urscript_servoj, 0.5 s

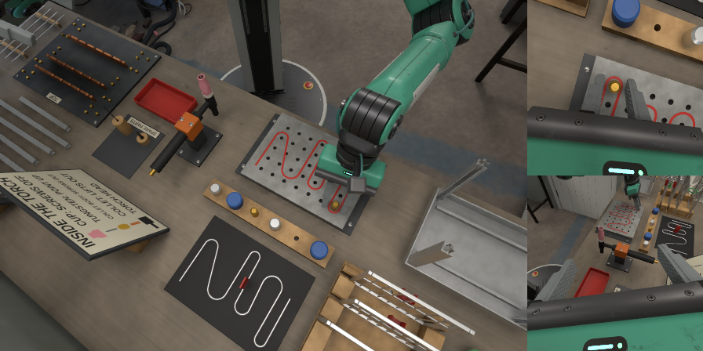R joints 7 57 22 126 -63 82 -49, 429 -307 1131, 24 85 -46, 96 -15 22, 110. L joints 45 28 -43 92 -136 83 14, 696 165 861, 38 -19 -90, -44 -90 0, 29. Torso joints 633. Camera 878 67 1454, -39 -7 -92, 3 100 -9
servoj([0.1278, 1.0031, 0.3814, 2.2017, -1.0916, 1.4264, -0.8499]) # right
rq_move(0) # right
servoj([0.7829, 0.4927, -0.7532, 1.6120, -2.3784, 1.4541, 0.2479]) # left
rq_move(189) # left
set_torso([0.633])

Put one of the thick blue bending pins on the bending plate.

servoj([0.9100, 0.3936, -0.7638, 1.4903, -2.4253, 1.5300, 0.3686]) # left
rq_move(149) # left
